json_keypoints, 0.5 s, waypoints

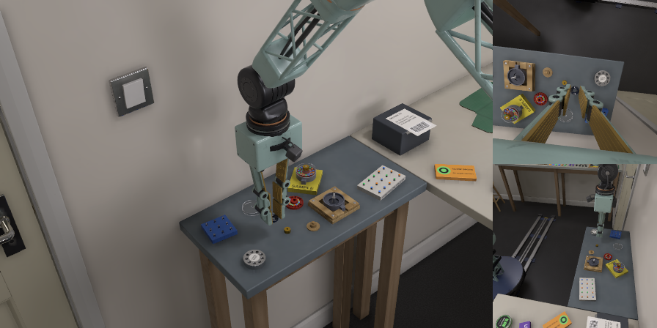R 901 37 83, 1 0 -100, 2 100 0, 23. Camera 70 636 990, 67 -43 -60, -58 -81 -7
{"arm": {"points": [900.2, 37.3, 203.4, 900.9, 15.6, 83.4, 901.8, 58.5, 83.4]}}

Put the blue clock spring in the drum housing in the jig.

{"arm": {"points": [895.8, -98.0, 208.4, 895.4, -118.3, 88.4, 896.9, -78.3, 88.3]}}
